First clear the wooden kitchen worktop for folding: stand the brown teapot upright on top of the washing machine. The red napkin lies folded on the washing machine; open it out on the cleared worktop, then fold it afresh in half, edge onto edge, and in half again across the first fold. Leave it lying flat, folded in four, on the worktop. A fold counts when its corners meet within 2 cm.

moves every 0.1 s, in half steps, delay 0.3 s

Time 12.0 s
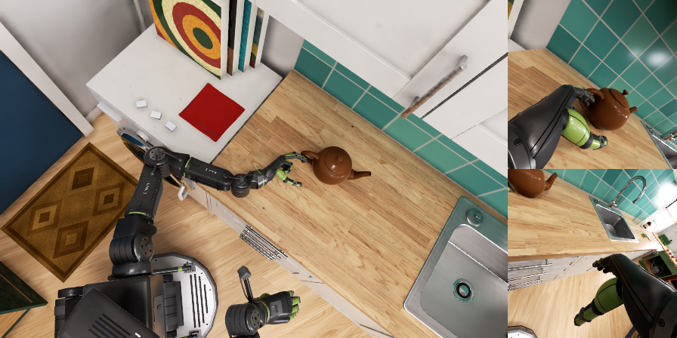C571 R538753234500600500599500515096t515488623i521606624m504606625r487607622l472604602e520709152 L568772335597516480480503402074t515497625i523409625m506408625r490460566l479461559e445778340

L498498498500500500500
hold
hold
hold
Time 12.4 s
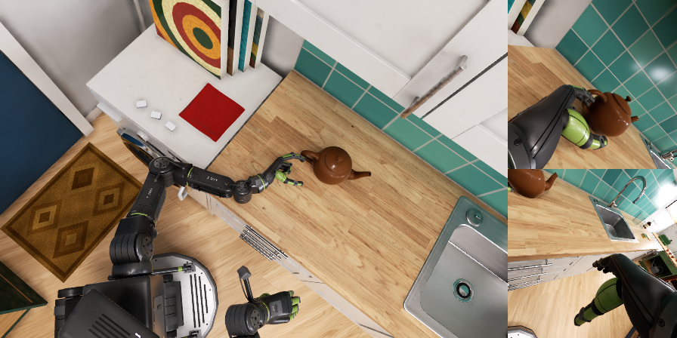C571 R538753234500600500599500515096t515488623i521606624m504606625r487607622l472604602e520709153 L568772336599507488488501401073t515497625i523409625m506409625r490460566l479461559e446787336

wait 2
R498496498
R498490498e500492502 Le498496498
R498484498e500486502 L498498498e498492496
R498478498e500480502 Le496490494
R498476496e500476502 Le496488494
R498470496e500472502 Le496484492
R498466498e500468502 L498500496e496484490
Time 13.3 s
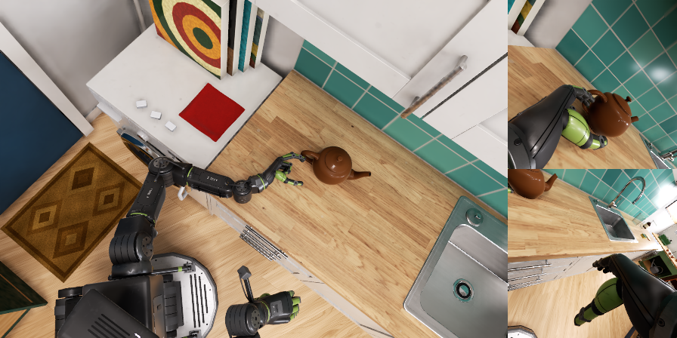C571 R538751234500600500599500515096t515488623i521606624m504606625r487607622l472604602e520707153 L568772336599507488488501401073t515497625i523409625m506409625r490460566l479461559e446786335

R498462498e500464502 Le494482488
R498460498e500462502 Le494480488
R498458498e500460502 Le494480488
R498458496e500460502 Le496480486
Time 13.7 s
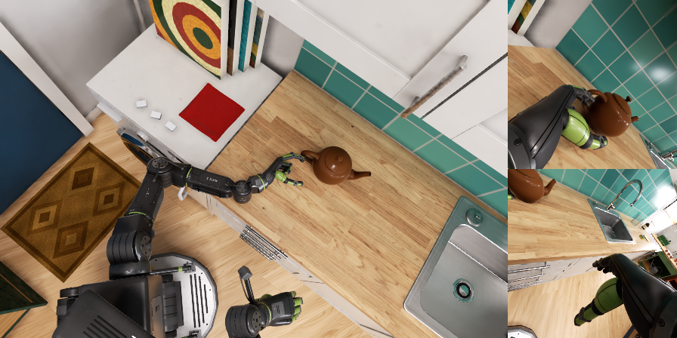C571 R538745234500600500599500515096t515488623i521606624m504606625r487607622l472604602e520701153 L568772336599507488488501401073t515497625i523409625m506409625r490460566l479461559e445783334

R498456496e500460502 Le496480486
R498456498e500460502 Le496480486
R498458498e500460502 Le496480486
R498460498e500460502 Le496480484
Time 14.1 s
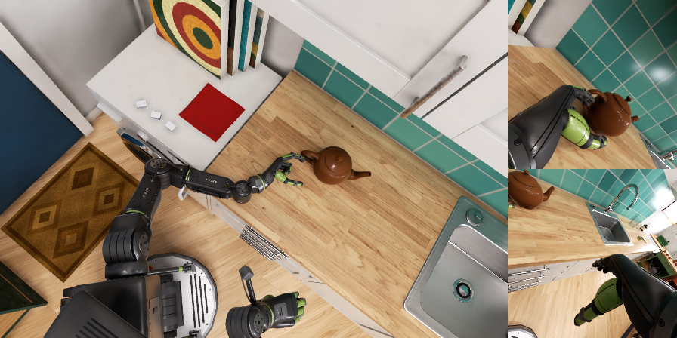C571 R538736234500600500599500515096t515488623i521606624m504606625r487607622l472604602e520692153 L568773336599507488488500401073t515497625i523409625m506409625r490460566l479461559e444778331

R498464498e502462502 Le496480484
R498468496e502468502 Le498482486
R498472496e502474502 L496496498e498486488
R498476496e500478502 Le498492488
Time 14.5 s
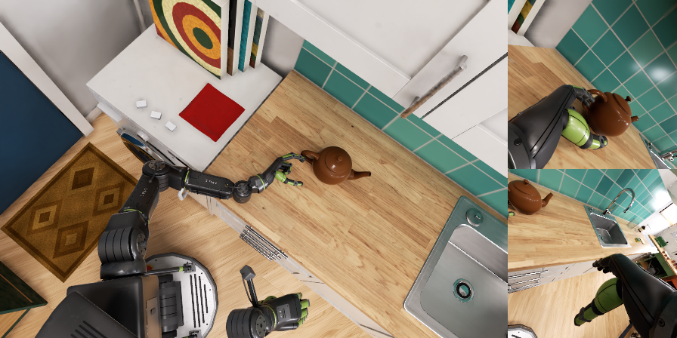C571 R538727234500600500599500515096t515488623i521606624m504606625r487607622l472604602e520683153 L568772336599507488488501401073t515497625i523409625m506409625r490460566l479461559e443773328

R498480498e500482502 Le500496488
R498486498e500488502
R498490498
hold
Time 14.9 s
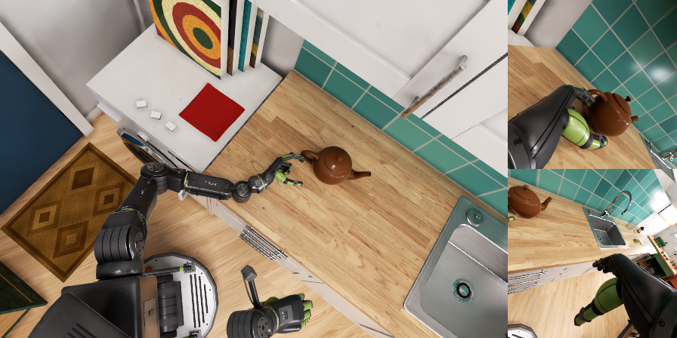C571 R538721234500600500599500515096t515488623i521606624m504606625r487607622l472604602e520677152 L568772336599507488488500401073t515497625i523409625m506409625r490460566l479461559e443770325

hold
hold
L490494500500504500500
L480494502500508500500e476498502
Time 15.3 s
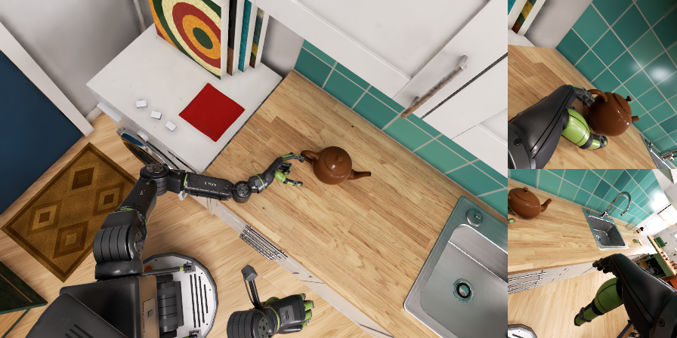C571 R538719234500600500599500515096t515488623i521606624m504606625r487607622l472604602e520675153 L568773336599507488488500401073t515497625i523409625m506409625r490460566l479461559e442770324

L464494504500512498500e458502500
L456496508500516498500e448500500
L460496520500516498500e456496502
R498498496 L472496530500516498500e470496500
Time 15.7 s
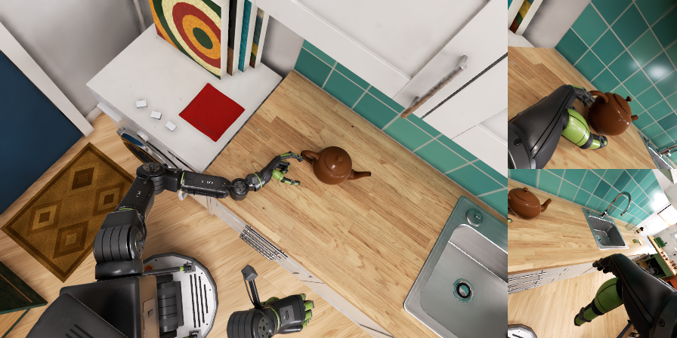C571 R538719234500600500599500515096t515488623i521606624m504606625r487607622l472604602e520675153 L565772336598507484484500401073t515497625i523409625m506409625r490460566l479461559e440769324

L490500542498516500500e490500500
L502502550498514500500
L514502542500510500500
L522502526500506500500
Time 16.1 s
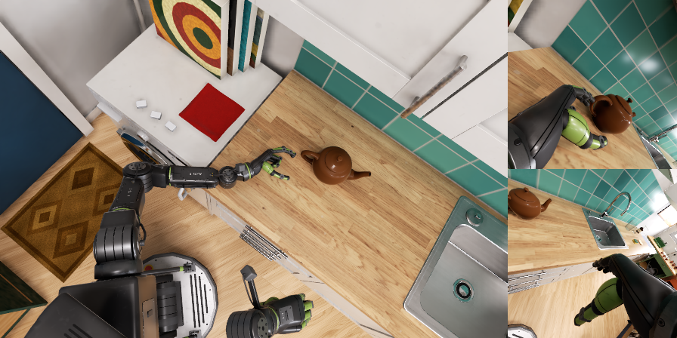C571 R537719234500600500599500515096t515488623i521606624m504606625r487607622l472604602e520675152 L558772342596506472471500404073t515497625i523409625m506409625r490460566l479461559e430769325

L530502506
L534500492500502500500e538510490
L532498486
L530498486
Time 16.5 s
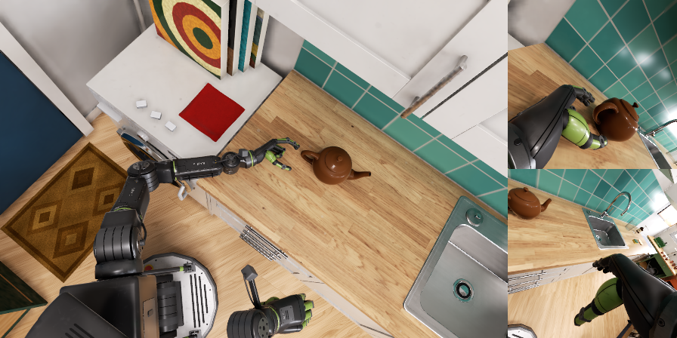C571 R538719234500600500599500515096t515488623i521606624m504606625r487607622l472604602e520675152 L562774350593505465465500406073t515497625i523409625m506409625r490460566l479461559e434769325

L526498488
L524498488
L518500490
L510498492e516510488
